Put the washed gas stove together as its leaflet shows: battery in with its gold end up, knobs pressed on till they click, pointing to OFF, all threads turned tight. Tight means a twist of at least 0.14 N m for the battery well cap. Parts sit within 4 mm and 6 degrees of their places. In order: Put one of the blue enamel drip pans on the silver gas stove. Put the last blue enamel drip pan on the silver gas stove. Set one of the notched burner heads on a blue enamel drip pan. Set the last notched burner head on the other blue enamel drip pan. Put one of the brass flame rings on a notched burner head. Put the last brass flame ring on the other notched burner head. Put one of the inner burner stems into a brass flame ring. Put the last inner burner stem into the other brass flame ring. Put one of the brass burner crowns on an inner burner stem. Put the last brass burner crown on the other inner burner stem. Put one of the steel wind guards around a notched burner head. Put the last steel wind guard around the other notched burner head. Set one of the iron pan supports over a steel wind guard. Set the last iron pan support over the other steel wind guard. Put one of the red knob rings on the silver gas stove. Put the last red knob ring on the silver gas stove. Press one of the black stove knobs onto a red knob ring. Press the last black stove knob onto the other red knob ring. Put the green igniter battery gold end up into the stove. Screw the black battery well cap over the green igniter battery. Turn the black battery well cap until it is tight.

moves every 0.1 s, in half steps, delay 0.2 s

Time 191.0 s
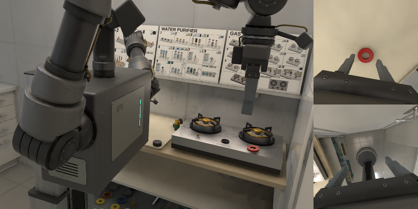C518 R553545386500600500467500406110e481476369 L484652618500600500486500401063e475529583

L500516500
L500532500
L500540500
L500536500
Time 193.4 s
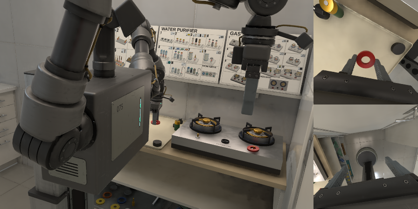C518 R553545386500600500467500406110e481475369 L508640598500600500478500402052e483516578

L584458427500510500500
L583460428497510499500
L583460428497508499500
L583460428500508500500
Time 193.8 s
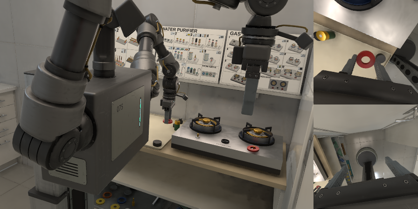C518 R553545386500600500467500406110e481475369 L525632583500600501472501404052e491510574

L584458427500508500500
L583460425500508500500
L583468425499508498500
L584478427499508498500
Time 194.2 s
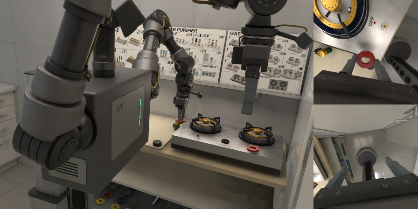C518 R553545386500600500467500406110e481475369 L541624570500600500467500406052e501506571

L572502436499508498500
L556522450498506501500
L537536469
L520534483499502498500
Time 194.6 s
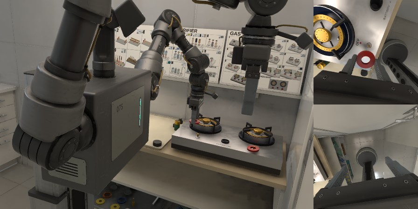C518 R553545385500600500467500406110e481475369 L556622556500600501462500408052e513505568

L508524493
hold
hold
hold
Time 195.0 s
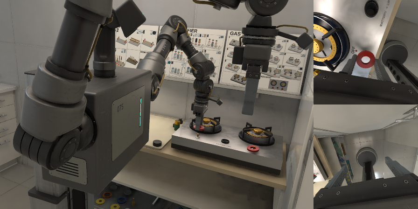C518 R553545386500600500467500406110e481475369 L560627553500600500461500408052e521511570

hold
L501516502
L499534503
L498552501501500502500
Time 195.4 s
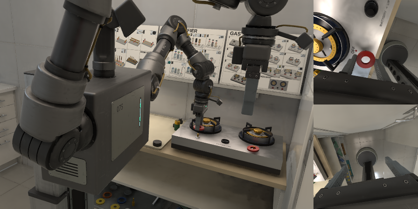C518 R553545386500600500467500406110e481475369 L560627553501600500461500408052e521511570

L501558502
L500548500
L500530500
L499514498
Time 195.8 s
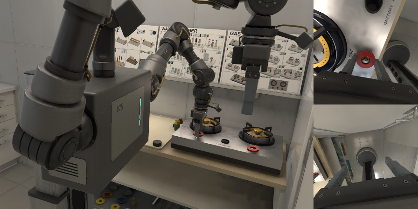C518 R553545386500600500467500406110e481475369 L560637554499600500461500408052e525518572

hold
hold
L500502500
hold
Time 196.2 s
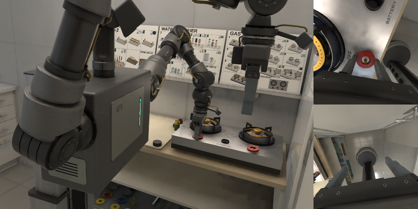C518 R553545385500600500467500406110e481475369 L560640553500600500461500408052e527522574

L500502500500500500511
hold
hold
hold
L500490500
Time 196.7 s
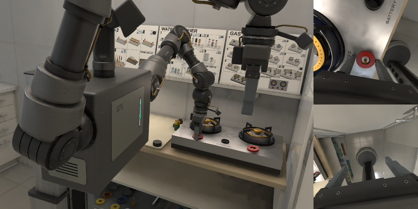C518 R553545386500600500467500406110e481475369 L560640553500600500461500408063e527522574

L500474500
L495458503499496498460
L488448507499488498500e464448482
L480452514498480497500
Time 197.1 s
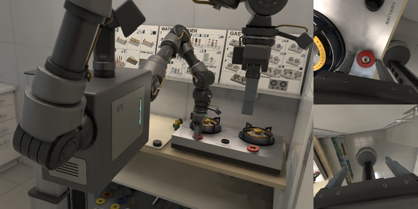C518 R553545386500600500467500406110e481475369 L560638554500600500461500408063e526520573

L472468524499470494500
L467484531498462492500
L465496539498460492500
L468502544498460492500
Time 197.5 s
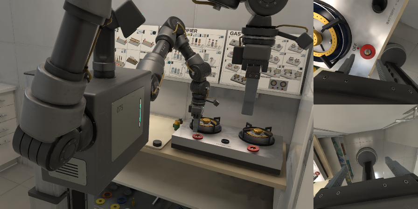C518 R553545385500600500467500406110e481476369 L557630556502600500472500404063e518512571

L470504548499460491500
L472506551502460492500
L474506558502458492500
L477508563502460492500
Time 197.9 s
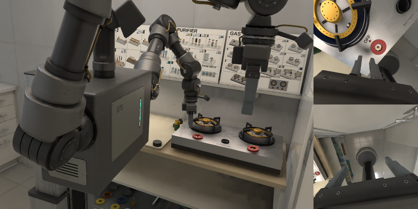C518 R553545386500600500467500406110e481476369 L551629564508600499499500400023e507510573

L477508567502460492500
L479508571502460492500
L482506576502458492500
L484506582505458492500
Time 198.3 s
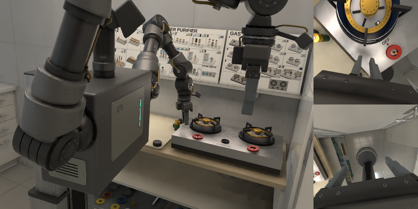C518 R553545386500600500467500406110e481476369 L546631576513599504526500404023e500511575

L486506585505460492500
L489508591506460494500
L491508594506460494500
L493512597506460494500
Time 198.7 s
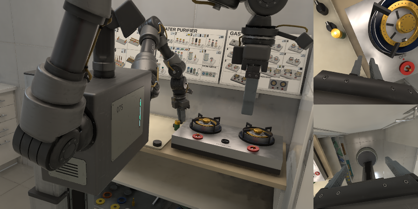C518 R553545386500600500467500406110e481476369 L542632591517598510552500415023e494513576

L492518605506460494500
L495528610508458493500
L497536613509460495500
L500540605507464496500
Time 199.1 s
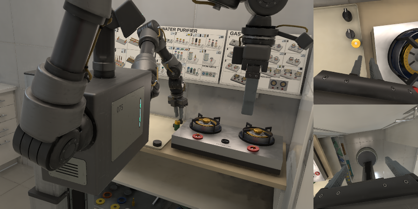C518 R553545386500600500467500406110e481476369 L540635610517597518573500432023e494518579

L500536593507468496500
L502532566505476497500
L502532538
L499528514503496501500
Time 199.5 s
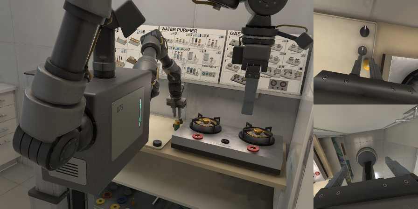C518 R553545386500600500467500406110e481476369 L540643633514596526589499454023e499531585

L499516503
hold
hold
hold
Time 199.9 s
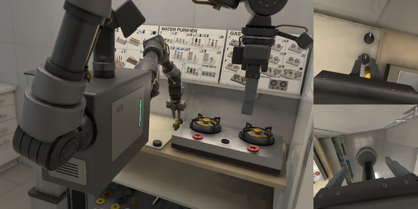C518 R553545386500600500467500406110e481476369 L540647636513595528590500457023e501534586

L499506498500498500500
L499516498500496500500
L499530498500494500500
L500538500500492500500
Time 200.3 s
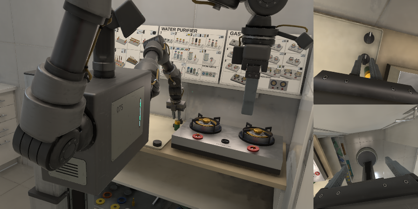C518 R553545386500600500467500406110e481476369 L540648636513595528591500458023e501534586

L500536500
L500524500
L499512498
hold
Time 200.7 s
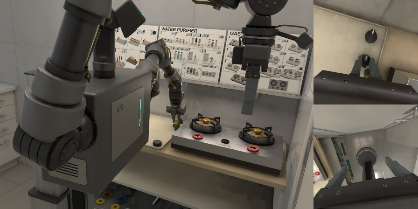C518 R553545386500600500467500406110e481476369 L540655636512595528592500461023e503539587

hold
L500500500500500500477
L500500500
hold
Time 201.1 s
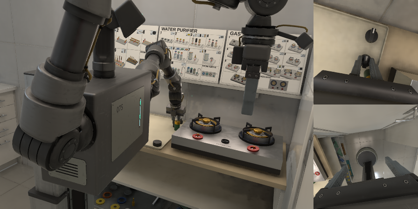C518 R553545386500600500467500406110e481476369 L540655636512595529592500461023e504540587

hold
L500498500
L499484498
L499464498
L500432493
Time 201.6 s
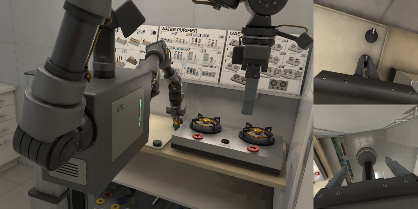C518 R553545386500600500467500406110e481476369 L540655636512595529592500461011e504539587

L506412483
L512418462
L519438442
L528458423
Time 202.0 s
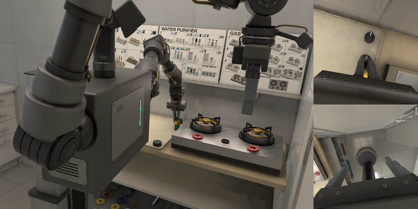C518 R553545386500600500467500406110e481476369 L540645634512595529592500461011e500532585

L535464410
L539462405500502500500
L536454409
L530434429
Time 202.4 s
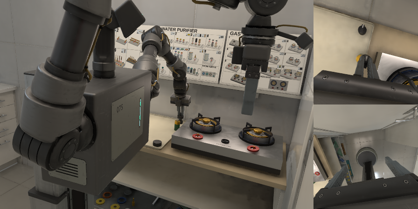C518 R553545386500600500467500406110e481476369 L545634621512595529592500461011e499522581

L525420441
L529426439
L535448426
L547472407
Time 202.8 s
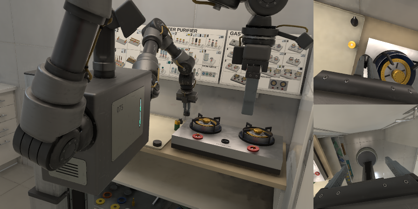C518 R553545386500600500467500406110e481476370 L552623606512595529592500460011e499514576

L555488400
L560496394
L563500395
L566500396499502498500
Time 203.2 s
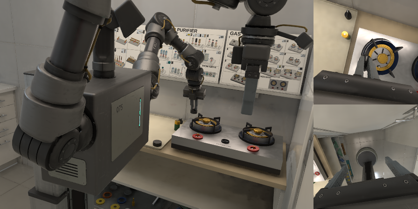C518 R553545386500600500467500406110e481476369 L560615589512595529592500460011e505509572

L569502396
L572502402
L576504404
L579508406498502501500
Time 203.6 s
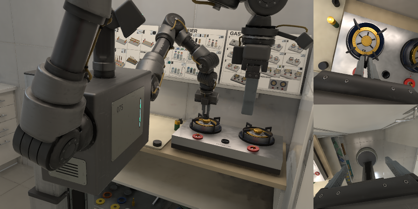C518 R553545386500600500467500406110e481476369 L573615570513595529592500460011e521509568

L582512407
L585514412e595502418
L588516417e588506417
L593516421499502498500e581526433
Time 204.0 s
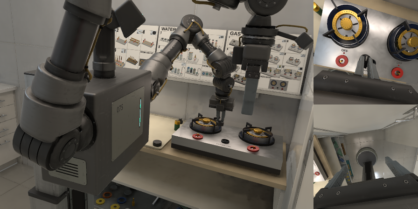C518 R553545386500600500467500406110e481476369 L588617552512595529591501459011e541510556

L595516425e574546449
L595516432e569548447
L593514440e563546446
L575510453e549534453
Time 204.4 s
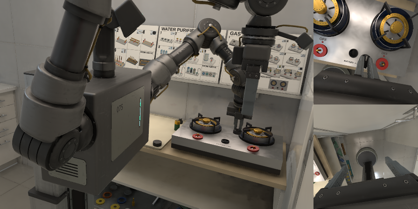C518 R553545385500600500467500406110e481476369 L606620536512595528591501459011e558514542

L549508469e531522465
L524502486e514510480
L509500495
hold
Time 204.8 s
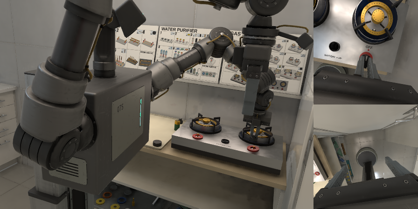C518 R554545385500600500467500406110e481475369 L621623527512595528591501459011e568521533

hold
hold
L500512500
L500524500
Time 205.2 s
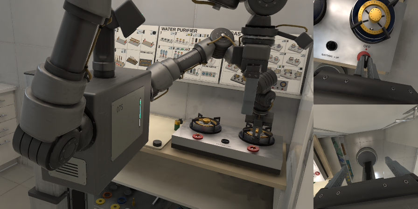C518 R553545386500600500467500406110e481476369 L622623526513595528591500458011e569522532

L498534501
L498534501
L500528500
L500520500
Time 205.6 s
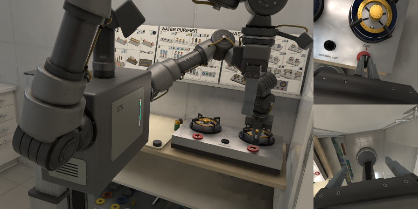C518 R553545386500600500467500406110e481476369 L622627526513595528591500458011e570524532

L500510500
hold
hold
L500500500
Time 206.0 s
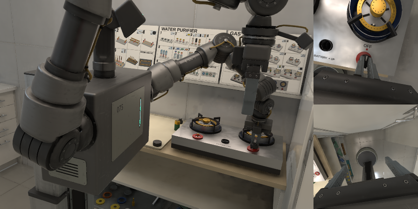C518 R553545386500600500467500406110e481476369 L622631526513595528591500458011e572527532

hold
L500504500
L500510500
L500516500
L500522500
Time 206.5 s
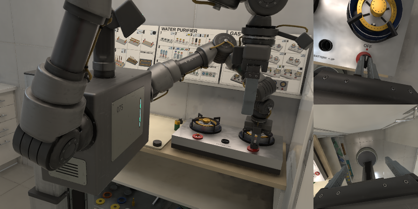C518 R553545386500600500467500406110e481476369 L622632526513595528591500458011e572527532

L500528500
L500532500
L501528502498502504500
L501516502
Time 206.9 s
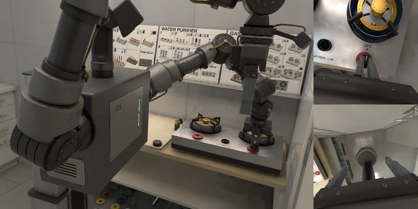C518 R552545385500600500467500406110e481476369 L622632526515594529591499459011e572528531

L501508502
L501502502
L500500500
hold
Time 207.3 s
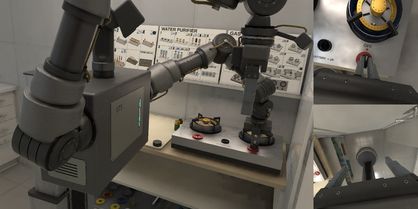C518 R553545386500600500467500406110e481476369 L622632526514595529591499458011e572528531

hold
L500494500
L500490500
L500484500
L500486500
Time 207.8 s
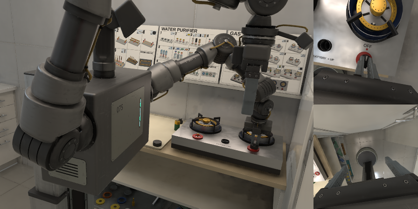C518 R553545386500600500467500406110e481476369 L622632526513595528591500458011e572527532

L500494500
L500508500
L500518500
L500522500
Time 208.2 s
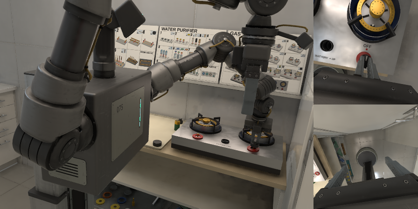C518 R553545386500600500467500406110e481476369 L622630526513595528591500458011e571526532

L500526500
L500530500
L500536500
L501538502
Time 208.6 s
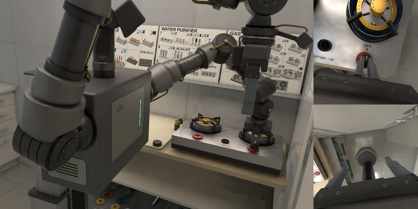C518 R553545385500600500467500406110e481476369 L622632526514595529591499458011e572527531

L501526502
L501512502
L501506502
L501502502
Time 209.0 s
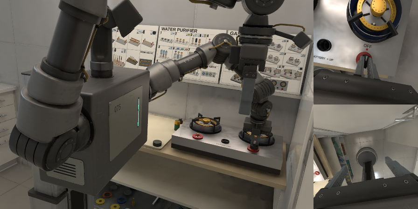C518 R552545385500600500467500406110e481476369 L622632526516594530591498458011e572528531

L500500500
hold
L500500500
hold
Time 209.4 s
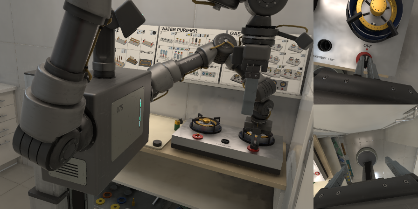C518 R553545386500600500467500406110e481476369 L622632526513595528591500458011e572527531

hold
L500494500
L500490500
L500484500
L500486500
L500496500
